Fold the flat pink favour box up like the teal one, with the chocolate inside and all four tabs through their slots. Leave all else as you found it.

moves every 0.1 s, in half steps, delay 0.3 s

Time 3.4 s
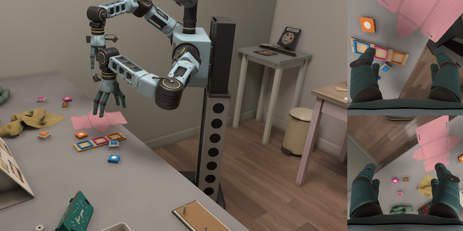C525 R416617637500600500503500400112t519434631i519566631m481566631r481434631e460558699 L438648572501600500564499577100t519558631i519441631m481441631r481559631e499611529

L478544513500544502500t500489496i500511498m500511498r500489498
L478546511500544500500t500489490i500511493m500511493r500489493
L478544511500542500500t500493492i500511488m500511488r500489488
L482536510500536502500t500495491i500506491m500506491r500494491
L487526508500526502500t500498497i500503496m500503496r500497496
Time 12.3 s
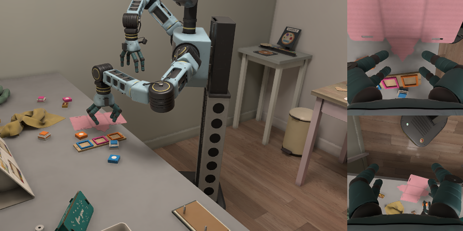C525 R454624652503600502568500427102t519441631i519559631m481559631r481441631e466551724 L431666577500600500591500542057t519537619i519463619m481463619r481536619e493615532

hold
hold
L502506502
L502516502
L500528500
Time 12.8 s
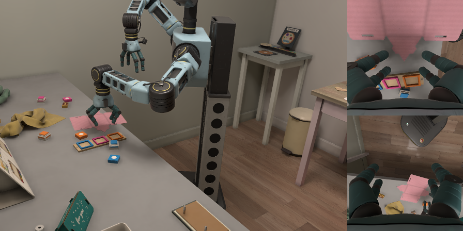C525 R454624652503600502568500427102t519441631i519559631m481559631r481441631e466551724 L431666576500600500591500542057t519537619i519463619m481463619r481536619e493615532

L500536500500502500500
L500534500
L502524500
L502516500
L502512500
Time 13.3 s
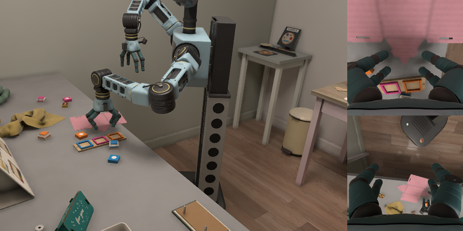C525 R454624652503600502568500427102t519441631i519559631m481559631r481441631e466551724 L431673576500600500591500541057t519537619i519463619m481463619r481536619e493616533

L502510502
L502508502
Lr500501500
Lm500501500
hold
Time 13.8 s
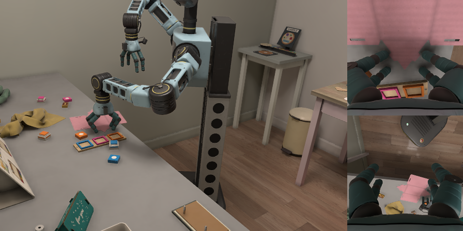C525 R454624652503600502568500427102t519441631i519559631m481559631r481441631e466551724 L431674576500600500591500541057t519536618i519463619m481463619r481536619e494617533

Lt500500501r500501501
hold
Lt500492494i500508494m500509494r500493494
L502512502m500508494
L500514500m500507494r500493494
L502510500t500496496i500505496m500505496r500495496
L504508503t500497497i500503497m500503497r500497497
Lt500499500i500501500m500503497r500497497
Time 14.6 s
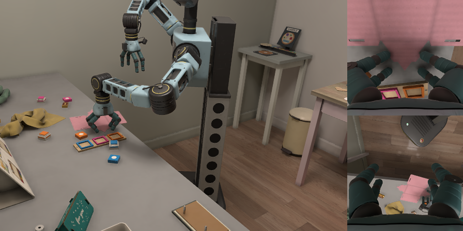C525 R453624652503600502568500427102t519441631i519559631m481559631r481441631e466551724 L431676576500600500591500541043t519530614i519470614m481470614r481530614e493617533

L504508503t500500501m500503498r500497498
Lm500503498r500497498
Lm500504499r500496499
Lm500504499r500496499
Lm500505500r500495500
L504506501m500505500r500495500
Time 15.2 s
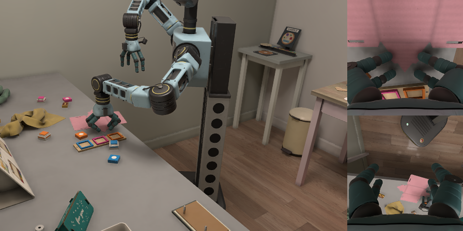C525 R454624652503600502568500427102t519441631i519559631m481559631r481441631e466551724 L431676576500600500591500541041t519528613i519471613m481476609r481524609e494617533

Lm500505500r500495500
Lm500505500r500495500
Lm500505500r500495500
Lm500505500r500495500
Lm500505500r500495500
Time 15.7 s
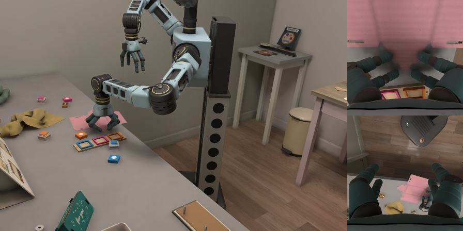C525 R454624652503600502568500427102t519441631i519559631m481559631r481441631e466551724 L431676576500600500591500541041t519528613i519471613m481483609r481517609e494617533

Lm500505500r500495500
L504504503m500505500r500495500
Lm500505500r500495500
L504500503500500500500m500505500r500495500
L504498503504500503500m500505500r500495500
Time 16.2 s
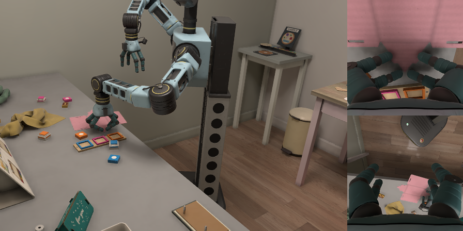C525 R454624652503600502568500427102t519441631i519559631m481559631r481441631e466551724 L431676576500600500591500541041t519528613i519471613m481490609r481510609e494617533

L504496501506500503500t500497499i500504498m500502498r500498498
L504494501508500503500t500495498i500509497m500504496r500496496
L502494502508500503500t500493496i500512495m500506494r500494494
L502492502509500505500
L500488502511500506500
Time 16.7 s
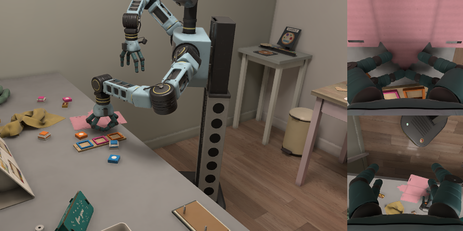C525 R454624652503600502568500427102t519441631i519559631m481559631r481441631e466551724 L431675576499600503591500541041t519528613i519471613m481493609r481506609e495616532

L502484502511500506500
L502478502509500505500
L504470503506500503500
L502462502
L502460502
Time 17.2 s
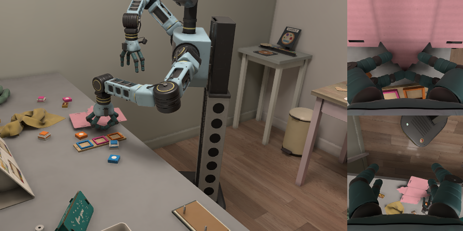C525 R454624652503600502568500427102t519441631i519559631m481559631r481441631e466551724 L431673577495599511591500541041t519528612i519471613m481494608r481506607e498614530

L502462502
L502474502
L502486500
hold
hold
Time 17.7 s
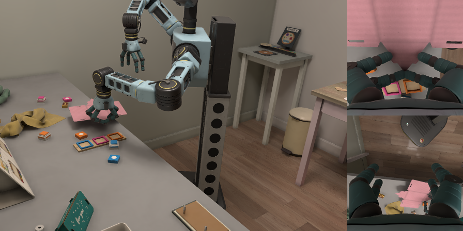C525 R454624652503600502568500427102t519441631i519559631m481559631r481441631e466551724 L431665577494599512591500542041t519528612i519471613m481494608r481506607e499611529

hold
L502488502
L502476502
L503460507
L506450513500498500500
L514452530500496500500
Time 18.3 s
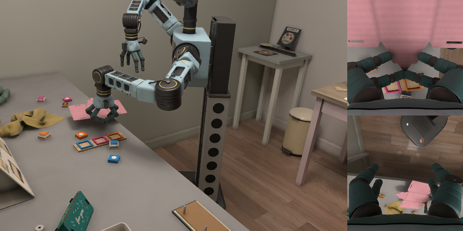C525 R454624652503600502568500427102t519441631i519559631m481559631r481441631e466551724 L431664576494599512591500542041t519528612i519471613m481494608r481506607e499611529

L521460552500494500500
L528472567500490500500
L531478575500484500500
L533484578500480500500
L531484577500478500500
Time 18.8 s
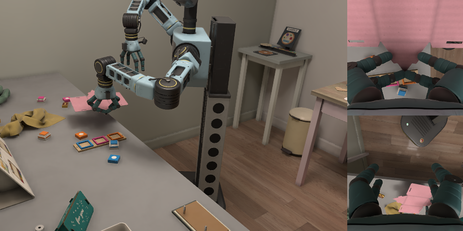C525 R454624652503600502568500427102t519441631i519559631m481559631r481441631e466551724 L433654583494599512590501544041t519528612i519471613m481494608r481506607e496611530

L531484577502474500500
L531484575502470498500
L527486565502472500500
L521490550500478500500
L514494530500486500500
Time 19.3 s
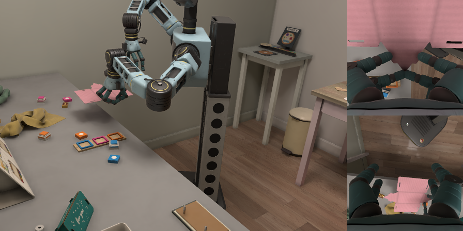C525 R454624652503600502568500427102t519441631i519559631m481559631r481441631e466551724 L440651599492599510581501559041t519528612i519471613m481494608r481506607e487615535

hold
hold
hold
hold
B501505506
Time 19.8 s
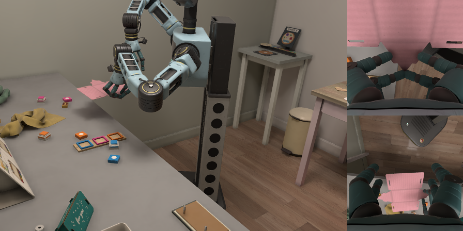C525 R454624652503600502568500427102t519441631i519559631m481559631r481441631e466551724 L443649607490599509573501569041t519528612i519471613m481494608r481506607e483618538

B503513518
B506523531
L501502492502500500500 B507532542
B508540552
B510547560
B511552567
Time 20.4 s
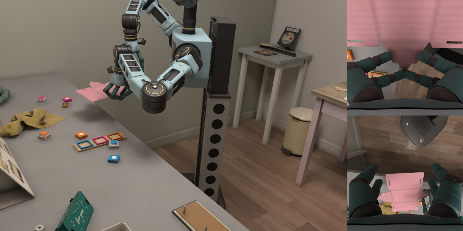C525 R452624641503600502573499432102t519441631i519559631m481559631r481441631e459551708 L444649595490599508568501573041t519528612i519471613m481494608r481506607e491618525

B510555572
B510557576
B511558576
R504498501500500502500 B511557575
R502500502 B510555571
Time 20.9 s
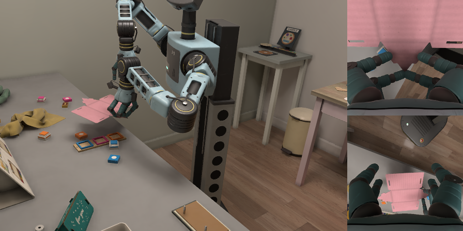C525 R455625592502600503588499452102t519441631i519559631m481559631r481441631e444551659 L459649547488599506548500588041t519528612i519471613m481494608r481506607e523618490

B510550565
B509544558
B508537549
B506529538
B505520526
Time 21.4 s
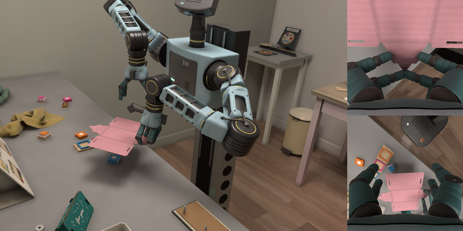C525 R474624539500600503598500479102t519441631i519559631m481559631r481441631e443550606 L491649497486599503521500598041t519528612i519471613m481494608r481506607e563618463

B503510514
hold
hold
hold
hold
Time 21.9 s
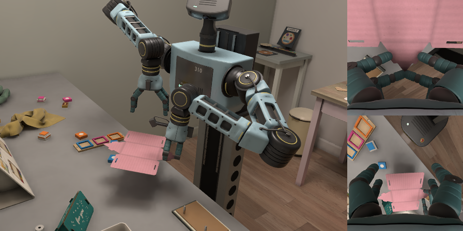C525 R482625525500600503599500488102t519441631i519559631m481559631r481441631e446551589 L502649484486599501512500599041t519528612i519471613m481494608r481506607e577618457

hold
hold
hold
hold
R499512492 L502514500500498500500
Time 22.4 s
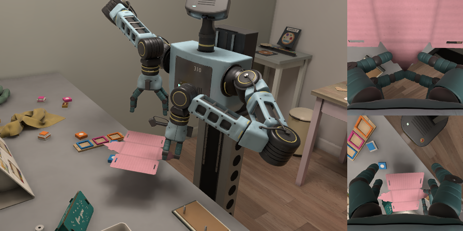C525 R482625526500600503599500488102t519441631i519559631m481559631r481441631e446551589 L502649485486599501512500599041t519528612i519471613m481494608r481506607e577618457

R498528475500498500500 L504534499500496500500
R495550455 L505562497
R492568442500496500500 L502580498
R492584446 L500590500
R494594459 L500590502
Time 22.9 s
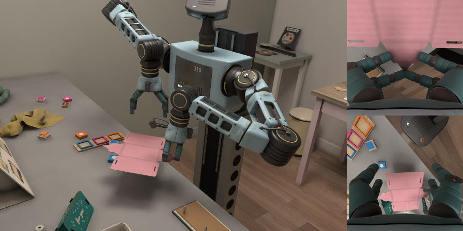C525 R482628523500600503599500488102t519441631i519559631m481559631r481441631e446553585 L502653484487599501511500599041t519528612i519471613m481494608r481506607e579619458

R497600479 L501576504
R499604494 L501556504
R500606500 L502536502
R500604502 L500522502
R500590502 L502512502
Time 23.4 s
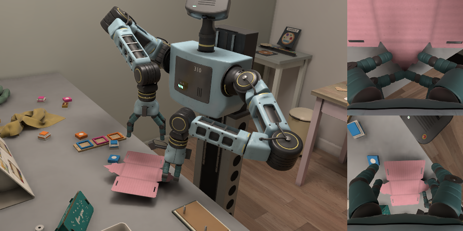C525 R480650513500600504599500490102t519441631i519559631m481559631r481441631e447562572 L502673484487599501510500599041t519528612i519471613m481494608r481506607e582624460

R499572504
R499550504 Lt500496499i500509496m500503498r500497498
R501536504 L500500502
R502524502
R502516502
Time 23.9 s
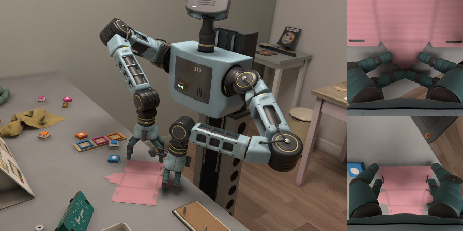C525 R480668513500600504599500490102t519441631i519559631m481559631r481441631e448570565 L503676484487599501510500599040t519528612i519471613m481494607r481506607e583624461

R500512502
hold
Lt500494498i500511495m500504498
Li500512494m500505497r500495497
Lt500493497
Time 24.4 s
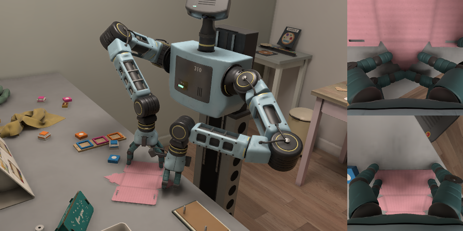C525 R480671513500600502599500490102t519441631i519559631m481559631r481440631e448571565 L503676484487599501510501599040t519528613i519471613m481494607r481506607e583624461

Rm500501501r500501501 Lt500495498i500509496m500504498r500496498
L500498502499500494500t500498499i500503499m500501499r500499499
L500496502498500486500t500502501i500498501m500499500r500501500
L500494502499500480500t500506504i500494504m500497500r500504500
L500494502499500480500t500509507i500491507m500495500r500505500
Lt500516517i500487517m500479506r500521506
L500500500t500516518i500489517m500473512r500527512
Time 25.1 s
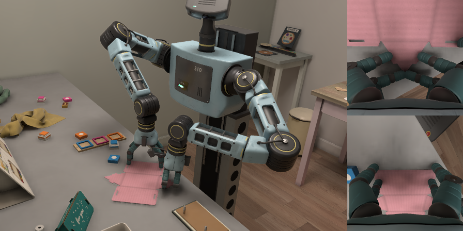C525 R480671513500600502599500490102t519441631i519559631m481559631r481441631e448571565 L503676484492600500510500599041t519528613i519471613m481493607r481507607e578626460

L502506500t500515515i500490514m500476510
Rm500501500 L502518502499500496500t500514508i500487508m500485506r500515506
Lt500508494i500498493
Rm500501499 Lt501508490i500498490
Li500499490
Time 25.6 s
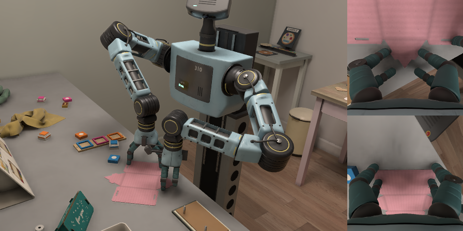C525 R480671513501600502599500490102t519441631i519559631m481558632r481441631e447571564 L503671484498600501510499599053t518531632i519462631m481468617r481532618e576625460

Rm500501499 L502516500t500504494i500502494
Lt500502501i500506501m500505500r500495500
Rm500501500 L502506502t500497501i500511500m500510498r500490498
L502504502t500495500i500513499m500512497r500488497
Li500512499m500508498r500492498
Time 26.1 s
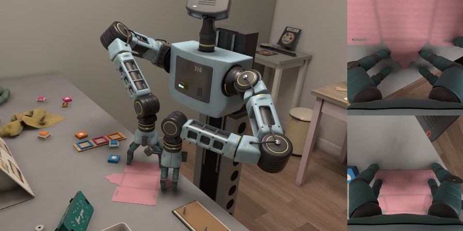C525 R480671513500600502599500490102t519441631i519559631m481559631r481441631e448571564 L503674484499600500510500599058t519535621i519461622m481464619r481536619e575626460

Rm500501501 L500504500t500497499i500506499m500503499r500497499
L500500500t500500499i500501500m500499501r500501501
L500498502t500502500i500498500m500500497r500500497
L502496502t500503500i500497500m500497499r500503499
Lt500505498i500492497m500489502r500511502
